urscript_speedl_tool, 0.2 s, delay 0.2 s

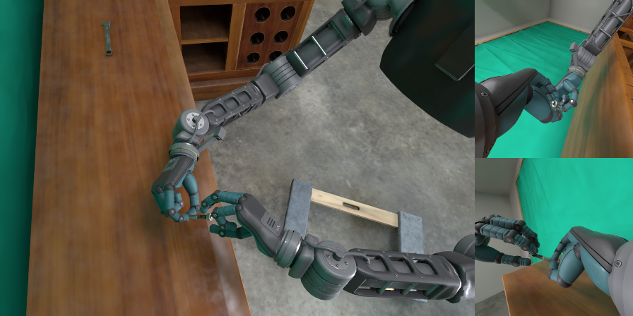R -29 574 185, 33 42 -85, -62 -58 -53, 0, tips 18 35 106, 20 50 107, 6 45 63, -10 43 56. L 21 543 187, -82 56 9, 36 64 -68, 30, tips 15 -24 125, 24 -69 126, 7 -69 125, -10 -40 66. Base. Camera 1629, 11 85 51, 99 -13 0

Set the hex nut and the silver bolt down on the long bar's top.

speedl(in_tool([0.000, 0.000, 0.000, 0.00, 0.00, 0.00]), a=5) # right
rq_move(255) # right
set_thumb([0.000, 0.000, 0.000]) # right
set_index([0.000, 0.000, 0.000]) # right
set_middle([0.000, 0.000, 0.000]) # right
set_ring([0.000, 0.000, 0.000]) # right
speedl(in_tool([-0.003, 0.003, 0.002, 0.01, 0.00, 2.06]), a=5) # left
rq_move(175) # left
set_thumb([0.000, 0.000, 0.000]) # left
set_index([0.000, 0.000, 0.000]) # left
set_middle([0.000, 0.000, 0.000]) # left
set_ring([0.000, 0.000, 0.000]) # left
set_base([0.000, 0.000, 0.00])
